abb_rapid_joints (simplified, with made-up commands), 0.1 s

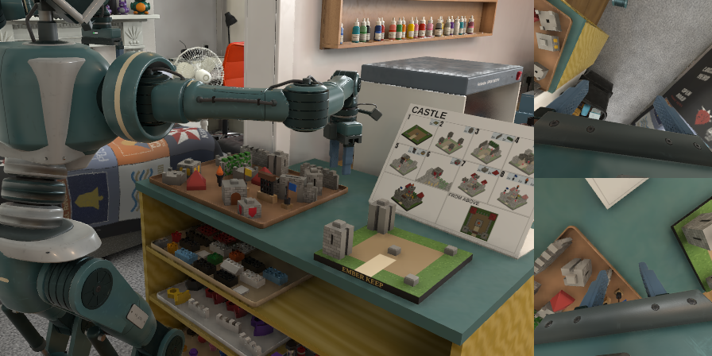R joints 94 83 -94 86 -90 90 49, 410 -536 919, 0 0 -100, -72 -70 0, 53. L joints 127 42 -109 88 -64 97 -137, 478 233 1102, 0 0 -100, 0 100 0, 110. Torso joints 348. Base. Camera -820 -830 1322, 88 35 -33, 38 -93 2
T_ROB_R: MoveAbsJ [94.1,82.8,-94.0,86.3,-89.7,89.9,49.4], v10, fine, tool0;
T_ROB_R: g_MoveTo 52.8;
T_ROB_L: MoveAbsJ [126.8,41.9,-109.5,87.9,-63.6,97.2,-136.9], v10, fine, tool0;
T_ROB_L: g_MoveTo 110.0;
Set_torso [348.2];
Set_base [0.0,0.0,0.0];

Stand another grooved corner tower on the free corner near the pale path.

T_ROB_R: MoveAbsJ [93.7,75.9,-93.6,85.5,-89.3,89.9,63.8], v400, fine, tool0;
T_ROB_L: MoveAbsJ [126.8,42.0,-109.5,88.0,-63.6,97.2,-136.9], v10, fine, tool0;
Set_base [-0.2,-0.1,0.0];
